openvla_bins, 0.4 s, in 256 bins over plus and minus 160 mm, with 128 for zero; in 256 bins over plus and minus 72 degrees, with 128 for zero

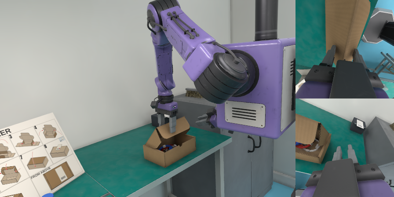R 263 114 1151, -58 28 77, 46 -66 59, 22. L 88 133 1035, 6 97 24, 67 14 -73, 57. Base. Camera 504, -9 -97 -21

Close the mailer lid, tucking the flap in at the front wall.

127 127 141 133 126 122 60 130 132 128 133 127 133 134 128 128 128
